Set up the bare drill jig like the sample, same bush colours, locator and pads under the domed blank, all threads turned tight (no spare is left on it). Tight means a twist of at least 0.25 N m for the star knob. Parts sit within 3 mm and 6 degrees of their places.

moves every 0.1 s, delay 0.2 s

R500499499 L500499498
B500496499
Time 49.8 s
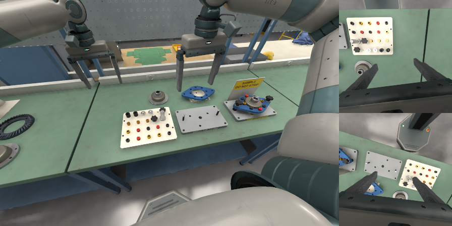C548 R525564347500600500406500467128e608510339 L423576366500600500406500467128e377519295

B501487496
B501474493
R504500500 B502461490
B502450486
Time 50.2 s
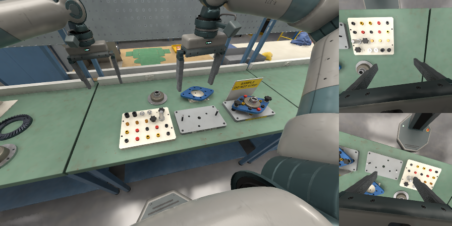C548 R525564347501600500406500467128e608511339 L423576366500600500406500467128e377520295

B503441483
L502499500 B502436482
B502432482
R499499498 B502432481
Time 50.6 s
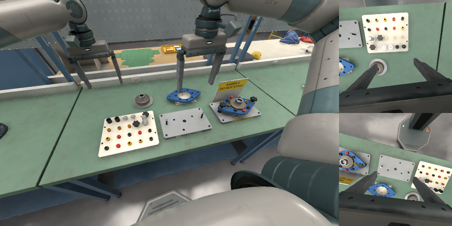C548 R525564347500600499406500467128e605511338 L424576366500600500406500467128e374519293

B503435481
B502440483
B502447485
B502457488
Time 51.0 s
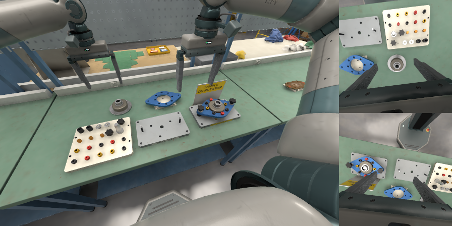C548 R525565347500600499406500467128e604510338 L423576366499600500406499467128e373519293

B502470491
B501483495
hold
hold
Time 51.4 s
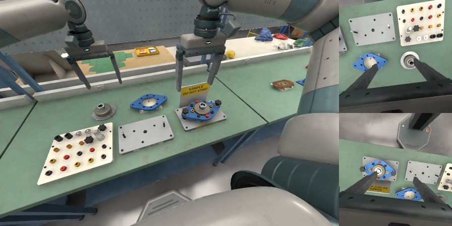C548 R524565347500600499406499467128e605510338 L422576366499600500406499467128e374519294

hold
hold
hold
hold
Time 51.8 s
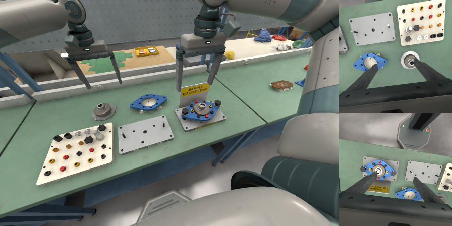C548 R525564347500600500406500467128e608510339 L423576366500600500406500467128e378520295

hold
hold
hold
R505497503 L497500491
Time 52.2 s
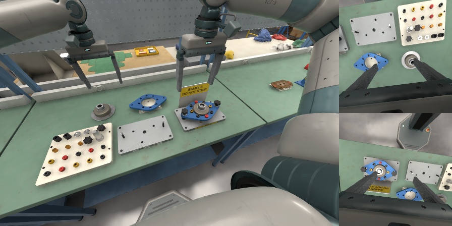C548 R525565347500600499406500467128e608511339 L423576366500600500406500467128e377519295

R513498509501500500500 L494502481500500500460
R525507518 L489514467501500500460
R534518524 L486526457500500499460
R541527528e530528489 L483537450500500499460
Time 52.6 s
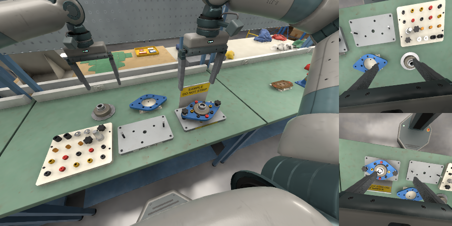C548 R527564349500600500406500467128e609511338 L422576363500600500406500467107e376520294

R543530531 L482541448499500499460
R544531531 L481542447
R542530530 L481541446e466521464
R534529523 L482541446
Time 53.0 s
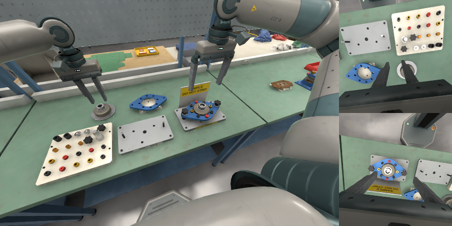C548 R542574360499600500406499467128e622522333 L416590345500600501406500467043e360527281

R523525515 L483540448
R511517507 L486537458
L490532471
L494521485
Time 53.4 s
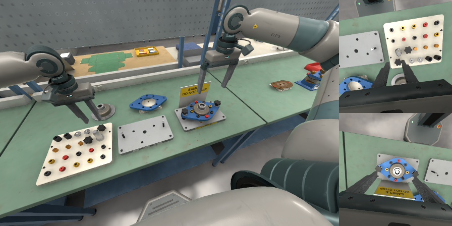C548 R551583367500600500406499467128e627529331 L410604328500600500406500467043e350534268

L498511493
hold
hold
hold
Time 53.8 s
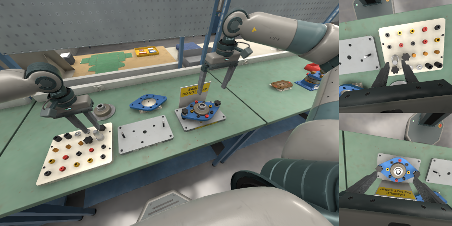C548 R552584367500600500406500467128e628529330 L409609325500600500406500467043e348538266

R500499499
hold
R500499499
L500498498
R500498498
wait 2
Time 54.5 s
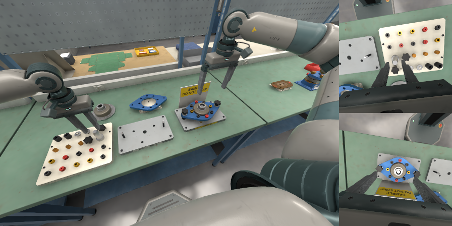C548 R552584367500600500406500467128e628529330 L409609325500600500406500467043e348538265

hold
L500504500
L501510501
L501516501
L501519500
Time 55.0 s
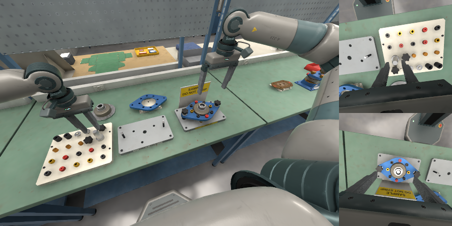C548 R552584367500600500406500467128e628529330 L409610325500600500406500467043e348538266

L500521499
L500521498e501509503
L500517499
L500510499
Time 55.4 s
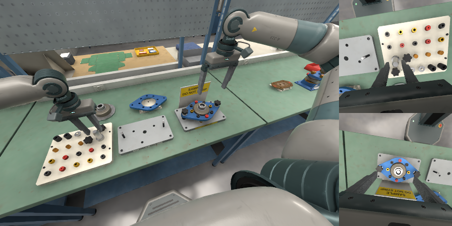C548 R552584367500600500406500467128e628529330 L409615325500600500406500467043e348541266

hold
L500501499
hold
L500500499501500500460
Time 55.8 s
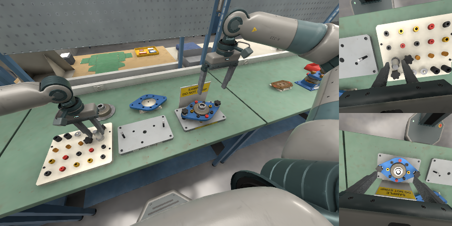C548 R552584367500600500406500467128e628529330 L409620325500600500406500467043e348543267

L500499499501500500460
L500499499501500500475
hold
L500498499
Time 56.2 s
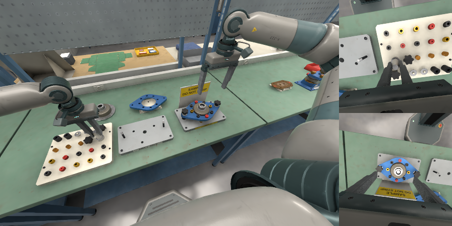C548 R552584367500600500406500467128e628529330 L409620325500600500406500467025e348543267

L500489499
L501478499
L505466500
L512460501
L528463504
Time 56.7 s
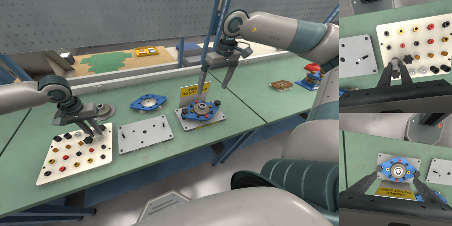C548 R552584367500600500406500467128e628529330 L409618325500600501406500467025e348542266

L543468507e524480533
L556474509e533480543
L561477510e537480545
L563482509e540484545
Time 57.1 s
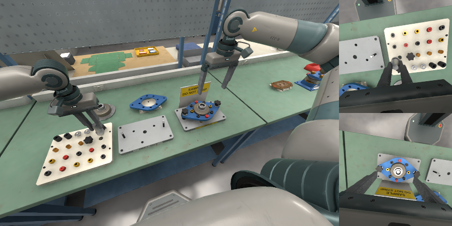C548 R552584367500600500406500467128e628529331 L419605327500600501406500467025e354534275

L563489509e543490545
L562501509e545496544
L561512509
L559521509
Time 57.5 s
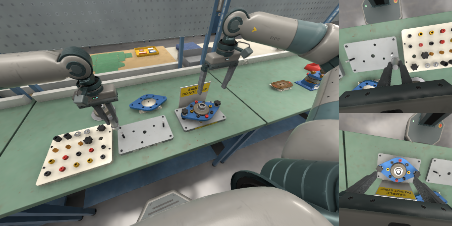C548 R552584367500600500406500467128e627529330 L440600331500600500406500467025e368529290

L555525508
L544526506
L530524504
L515516501
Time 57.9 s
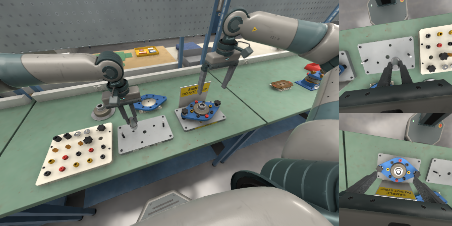C548 R552584367500600500406500467128e627529330 L457606334500600500406500467025e379531300

hold
hold
hold
hold
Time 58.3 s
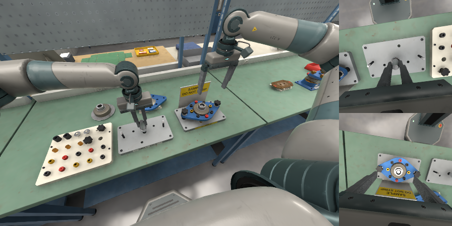C548 R551584367500600500406500467128e627529330 L465613335500600501406500467025e386535305

L500502499
L499506500499500500500
L499510499
L499511499
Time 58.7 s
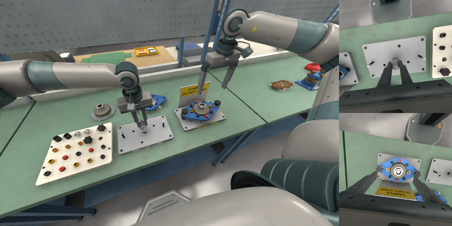C548 R552584367500600500406500467128e627529330 L465613335500600501406500467025e386536305

L499512498
L499511498
L499509498
L500506499
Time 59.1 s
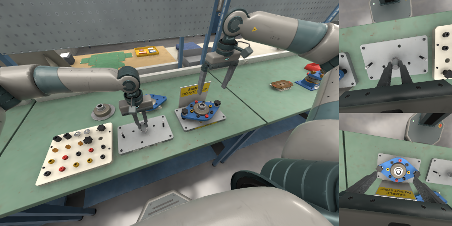C548 R552584367500600500406500467128e627529330 L465618335500600500406500467025e386539306

hold
L500500499
hold
hold
L499500499500500500514
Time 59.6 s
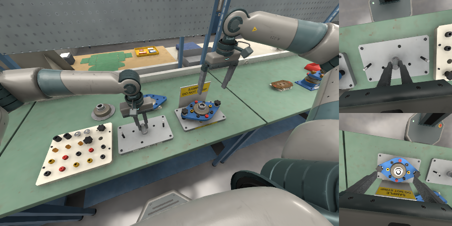C548 R552584367500600500406500467128e627529330 L465620335500600500406500467025e386540306

hold
hold
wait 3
L500494498
L500483498
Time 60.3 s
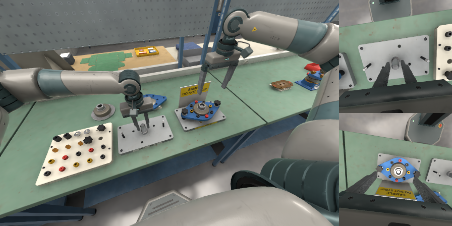C548 R552584367500600500406500467128e627529330 L465620335500600500406500467039e386541306

L499471498e499480497
L497462498
L488468496500505500494
L473483492500514500500
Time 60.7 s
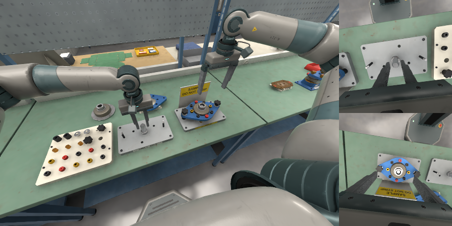C548 R552584367500600500406500467128e627529330 L465613335500600500406500467039e386535305

L456499489500522500500
L443510486500527500500
L438513485500530500500
L436512484500531500500e453511459
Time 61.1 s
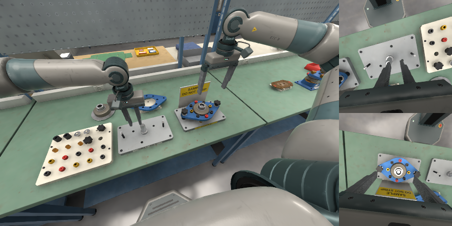C548 R551584367500600500406500467128e627529330 L456609333500600500402500482033e379534301

L436509484500531500500
L436508483500531500500
L435507484500532501500
L435508483500532501500
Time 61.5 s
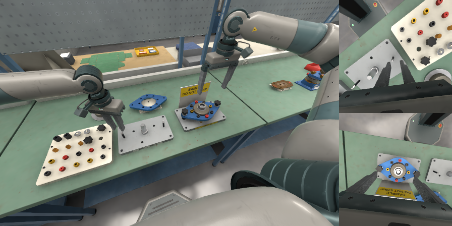C548 R552584367500600500406500467128e627529330 L432614328501600500402501522033e359539283

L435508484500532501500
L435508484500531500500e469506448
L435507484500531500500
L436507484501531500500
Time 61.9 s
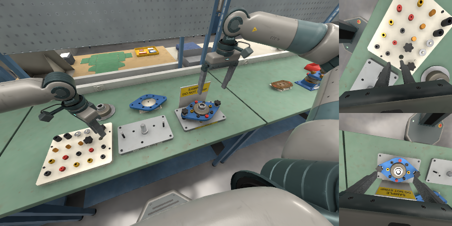C548 R552584367500600500406500467128e628529330 L413616323500600500415500552033e350542270

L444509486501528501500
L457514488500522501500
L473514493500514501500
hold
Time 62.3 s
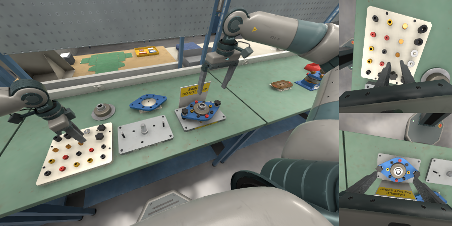C548 R552584367500600500406500467128e628529331 L392620318501600500439500579033e340545250

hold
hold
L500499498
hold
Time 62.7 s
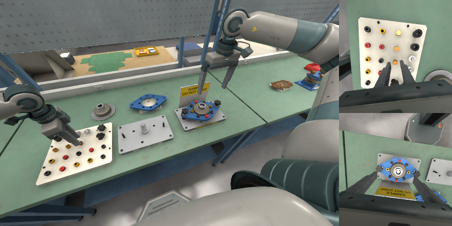C548 R552584367500600500406500467128e628529331 L388622317500600500444500583033e339546248

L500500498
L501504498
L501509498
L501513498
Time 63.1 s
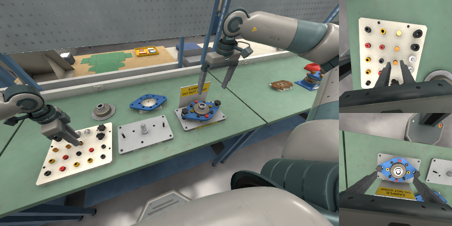C548 R552584367500600500406500467128e628529331 L388623317500600500444500583033e339546248

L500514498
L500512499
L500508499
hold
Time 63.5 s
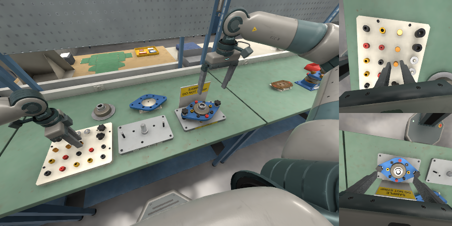C548 R552584367500600500406500467128e628529331 L388627317500600500444500583033e339548248

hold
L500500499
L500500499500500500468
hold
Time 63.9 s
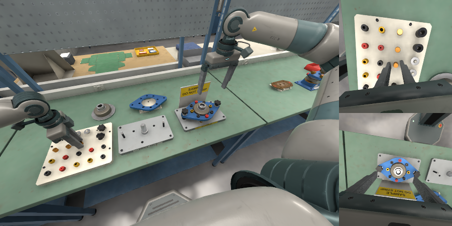C548 R552584367500600500406500467128e628529331 L388628317500600500444500583033e339549248

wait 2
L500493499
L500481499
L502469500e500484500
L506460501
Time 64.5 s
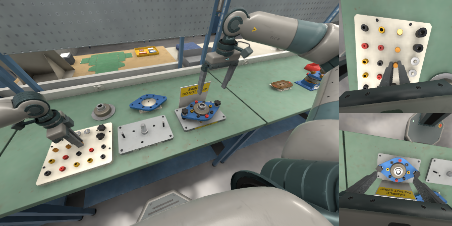C548 R552584367500600500406500467128e628529331 L388628317500600500444500583017e339548248

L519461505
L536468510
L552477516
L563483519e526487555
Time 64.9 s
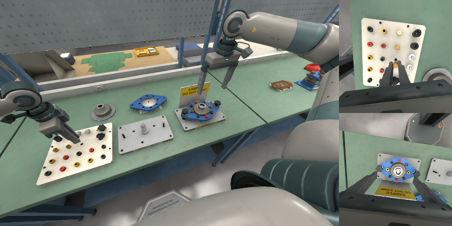C548 R552584367500600500406500467128e628529331 L390618317500600500444500583017e340544249

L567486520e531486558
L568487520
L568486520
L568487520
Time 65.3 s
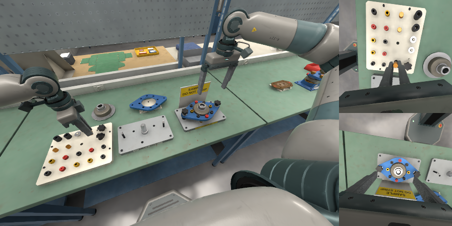C548 R552584367500600500406500467128e628529330 L411610324499600500444500583017e350537270

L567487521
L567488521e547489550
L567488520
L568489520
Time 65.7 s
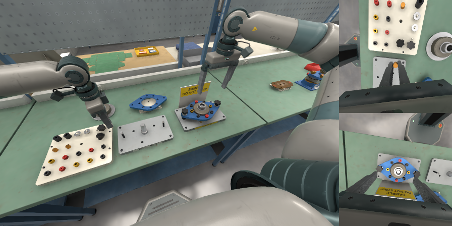C548 R552584367500600500406500467128e627529330 L431606331499600500444500583017e361535284

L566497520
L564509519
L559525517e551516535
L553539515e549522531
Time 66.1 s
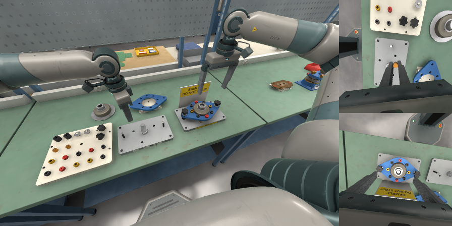C548 R552584367500600500406500467128e627529330 L454603338499600500444500583017e378532300

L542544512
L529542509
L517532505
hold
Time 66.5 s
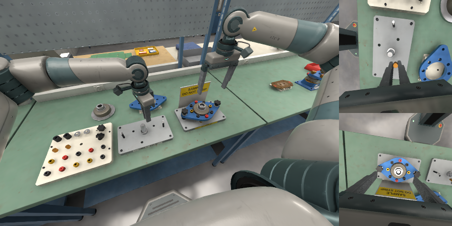C548 R551584367500600500406500467128e627529330 L473616344499600499444500583017e397540312

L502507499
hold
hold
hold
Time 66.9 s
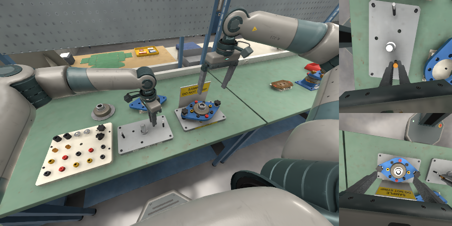C548 R551584367500600500406500467128e627529330 L477622345500600500444500583017e399543313

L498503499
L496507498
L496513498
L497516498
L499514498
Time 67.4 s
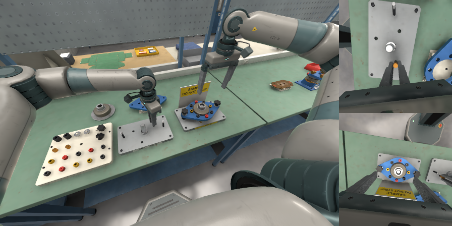C548 R551584367500600500406500467128e627529330 L476624345500600500444500583017e398544313

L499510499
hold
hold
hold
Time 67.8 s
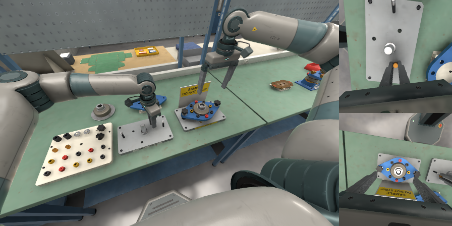C548 R551584367500600500406500467128e627529330 L476628345500600500444500583017e398547313

L498501498500500500512
hold
hold
hold
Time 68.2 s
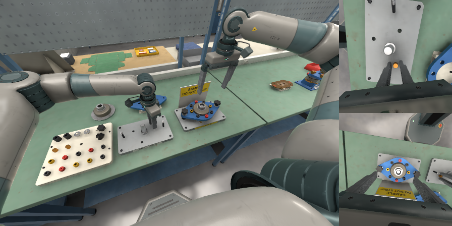C548 R551584367500600500406500467128e627529330 L476629345500600500444500583029e398547313

L500492499
L499482498
L495468497500500500504
L488457495e489472493
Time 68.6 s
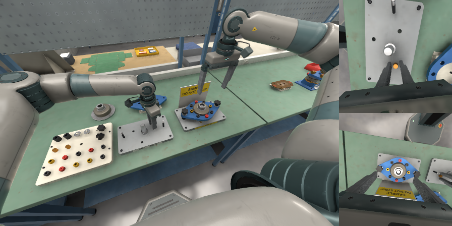C548 R551584367500600500406500467128e627529330 L476628345500600500444500583029e398547313

L478453492
L466455488
L454469484
L445488482
